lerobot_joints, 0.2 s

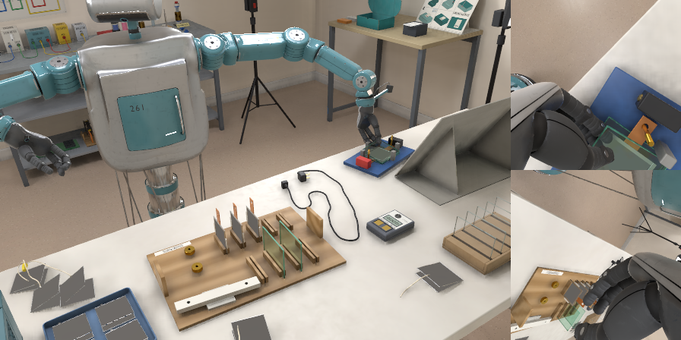R joints 74 75 -59 104 125 -63 -142, 494 -281 271, 80 42 -43, -59 70 -41, 22, tips 15 29 125, 24 65 125, 6 66 125. L joints 56 91 -81 58 117 -57 148, 337 734 45, 75 9 -65, 64 14 76, 3, tips 15 -36 124, 24 -54 126, 8 -55 126. Torso joints 389. Base. Camera 1555 -124 785, -82 27 -50, 34 94 -6
{"right_j1.pos": 74.3, "right_j2.pos": 75.0, "right_j3.pos": -58.9, "right_j4.pos": 103.8, "right_j5.pos": 125.3, "right_j6.pos": -63.1, "right_j7.pos": -142.3, "right_grip.pos": 23, "right_thumb_x.pos": 15.3, "right_thumb_y.pos": 28.7, "right_thumb_z.pos": 124.6, "right_index_x.pos": 24.1, "right_index_y.pos": 65.3, "right_index_z.pos": 125.4, "right_middle_x.pos": 6.0, "right_middle_y.pos": 65.9, "right_middle_z.pos": 124.9, "left_j1.pos": 56.2, "left_j2.pos": 90.6, "left_j3.pos": -81.0, "left_j4.pos": 57.8, "left_j5.pos": 116.6, "left_j6.pos": -56.9, "left_j7.pos": 148.4, "left_grip.pos": 3, "left_thumb_x.pos": 15.3, "left_thumb_y.pos": -36.4, "left_thumb_z.pos": 124.3, "left_index_x.pos": 23.8, "left_index_y.pos": -54.3, "left_index_z.pos": 126.2, "left_middle_x.pos": 7.9, "left_middle_y.pos": -54.6, "left_middle_z.pos": 125.7, "t1.pos": 389.3, "forward.pos": 0.0, "left.pos": 0.0, "turn_left.pos": 0.0}

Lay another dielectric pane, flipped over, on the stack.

{"right_j1.pos": 74.3, "right_j2.pos": 75.0, "right_j3.pos": -58.9, "right_j4.pos": 103.8, "right_j5.pos": 125.3, "right_j6.pos": -63.1, "right_j7.pos": -142.3, "right_grip.pos": 23, "right_thumb_x.pos": 15.0, "right_thumb_y.pos": 29.0, "right_thumb_z.pos": 124.2, "right_index_x.pos": 24.0, "right_index_y.pos": 65.0, "right_index_z.pos": 125.2, "right_middle_x.pos": 6.2, "right_middle_y.pos": 65.6, "right_middle_z.pos": 124.7, "left_j1.pos": 57.2, "left_j2.pos": 88.7, "left_j3.pos": -79.6, "left_j4.pos": 55.1, "left_j5.pos": 113.5, "left_j6.pos": -61.2, "left_j7.pos": 149.3, "left_grip.pos": 16, "left_thumb_x.pos": 15.3, "left_thumb_y.pos": -29.9, "left_thumb_z.pos": 124.3, "left_index_x.pos": 24.3, "left_index_y.pos": -62.8, "left_index_z.pos": 126.2, "left_middle_x.pos": 8.0, "left_middle_y.pos": -62.2, "left_middle_z.pos": 124.8, "t1.pos": 389.3, "forward.pos": 0.0, "left.pos": 0.1, "turn_left.pos": 0.0}
